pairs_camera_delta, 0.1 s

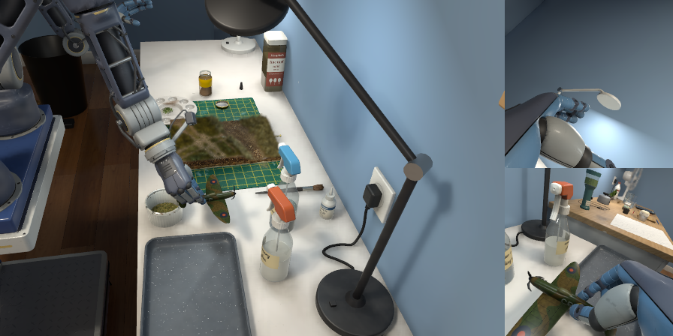R -111 64 880, 46 62 64, 23 61 -76, 1, tips 13 29 104, 14 46 105, 5 38 53, -9 36 47. L -326 -462 1217, 97 5 -25, -17 86 -48, 81, tips 13 10 103, 18 -89 104, 3 -89 105, -11 -90 102. Camera 1458, 5 -78 -63

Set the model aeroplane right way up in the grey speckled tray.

R: position x=-6 y=+36 z=-36 rotation rx=-0.4 ry=+2.9 rz=+2.6 grip=-1 thumb thumb_x=+2 thumb_y=+11 thumb_z=-4 index index_x=+1 index_y=-10 index_z=-4 middle middle_x=+0 middle_y=-1 middle_z=+1 ring ring_x=+0 ring_y=+0 ring_z=+0 | L: rotation rx=+0.0 ry=+0.0 rz=+0.0
